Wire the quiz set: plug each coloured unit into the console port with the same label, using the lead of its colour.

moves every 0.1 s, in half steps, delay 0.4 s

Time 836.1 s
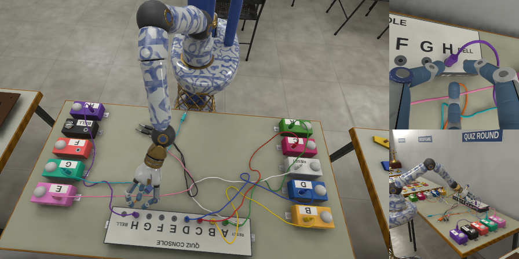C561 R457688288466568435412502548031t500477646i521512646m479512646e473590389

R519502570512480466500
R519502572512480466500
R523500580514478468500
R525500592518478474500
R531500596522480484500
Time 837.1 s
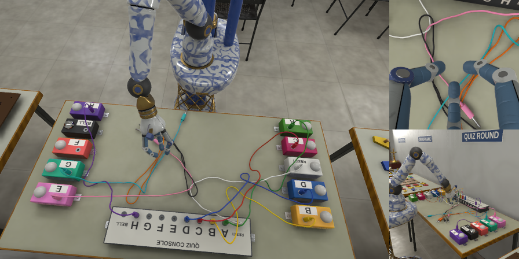C561 R473685333524584451412540525030t500477646i520512646m480512647e474568413

R531528576532504524500
R531538580534506522500
R533548584534504516500
R531554582530502510500
R525554570524500504500
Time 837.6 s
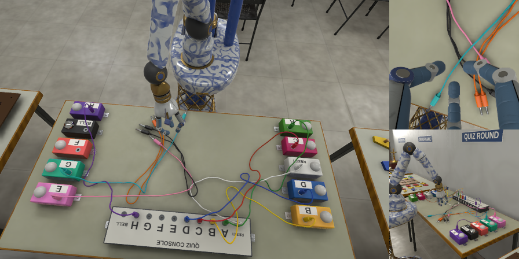C561 R482687358514596476407521530030t500477646i520512646m480512647e492561417

R517546550518500500500
R510532528510500498500
R504518512504500498500
hold
hold
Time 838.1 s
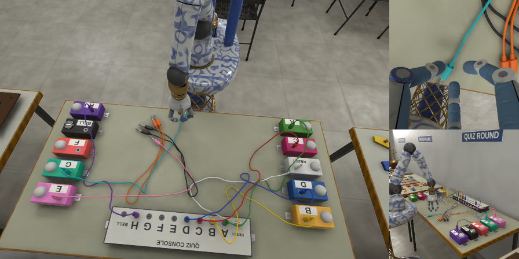C561 R489699379501600502406500535030t500477646i520512646m480512647e503562411

hold
R500504504500498500500
R500508510
R500516518500498500500
R500522520
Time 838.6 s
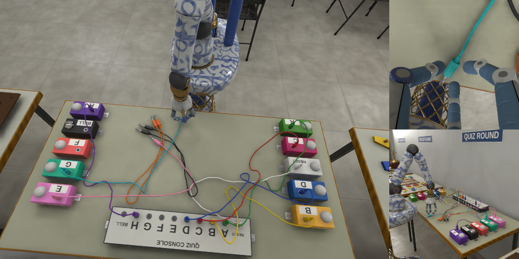C561 R490704383502600506406500535030t500477646i520512646m480512647e502565406

R498524514500498498500
R498522508
R500518504
R500512500t500502500i498499500m502499500
R500506500t500508500i493496500m507496500
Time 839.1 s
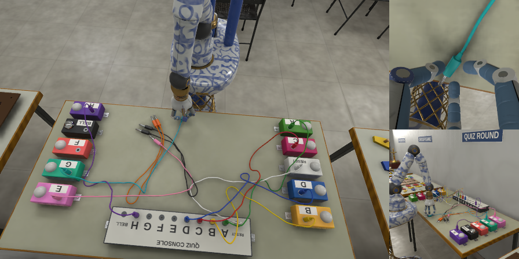C561 R490707387502600507406500534030t500477646i520512646m480512647e500566404

R500504500t500512500i491494500m510494500
Rt500504500i497498500m503498499
R500506502t500505496i493496496m508495495
Rt500511492i486491490m516490489
Rt500516491i481488488m520487487
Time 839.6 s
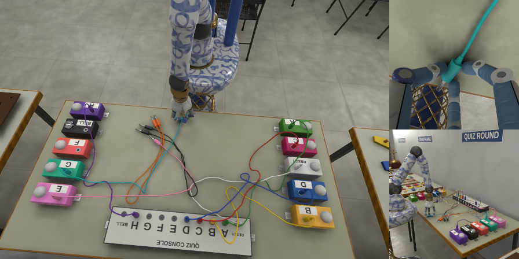C561 R490711387503600506406500533023t500481647i517510646m483510647e497569401

Ri484489490m517489489
Rm516489490
Rm515489490
hold
R500500500
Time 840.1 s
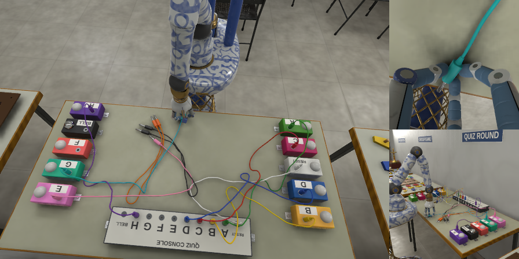C561 R490711387503600506406501533016t500483645i512508644m487508645e497569401

R500490498
R500476494
R498450492500498502500t500516492i487489491m514488490
R496428486498498502500
R494414474492496506500
R491408458486494510500
R489408442480492512500
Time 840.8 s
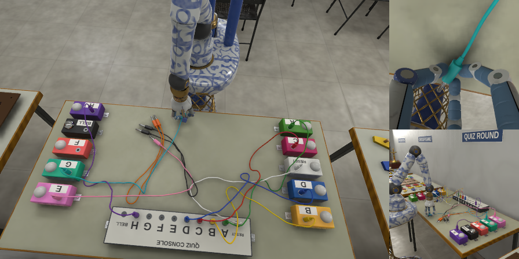C561 R490708387503600506406500533016t500483645i512508644m487508645e498567403

R485416430474490514500
R481424420472488516500i487488492m514487491
R481432416470486516500
R479450412468484516500
R479470412466484514500
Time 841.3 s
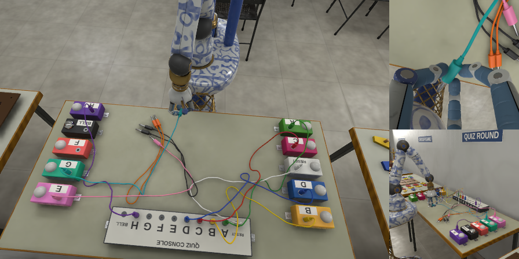C561 R487685376496600494404497528016t500483645i512508644m487508645e506557423

R479488408464486514500
R477498408462488511500i488487491m513487490
R475502408462492507500
R473502406462494505500
R475504406460498503500e459524443
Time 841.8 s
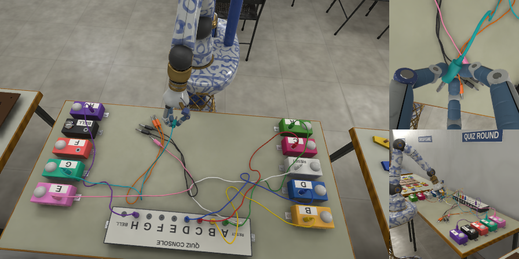C561 R482671352486593465402491517016t500482646i512508645m487508645e506555430

R477506406458502501500e463532436
R477510402460504499500e467540428
R473514396462506497500e467552420
R471520394462506497500m512486491e471562414
R473524396464506500500e475570414
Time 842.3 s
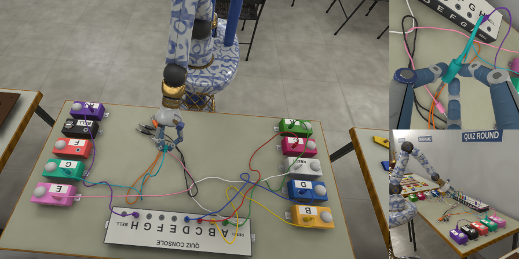C561 R476672326483575436402491515016t500482646i513507645m487507645e500559417

R473528396464506502500
R475530400464506504500
R477530416462506505500
R483532436462504505500t500518491i489488492m512487491
R487530456468500506500
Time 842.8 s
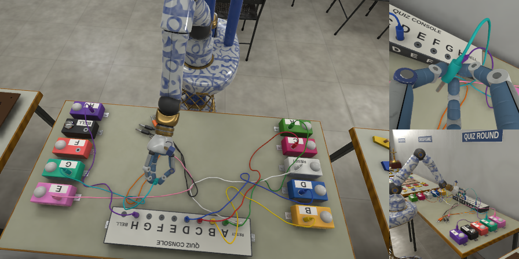C561 R469675298480551416402498522016t500482646i513507644m487507645e493573396

R488528468476500506500
R492520480486500506500
R496512490
R498504496496500500500
R498502500498500500500i490487492m511487492
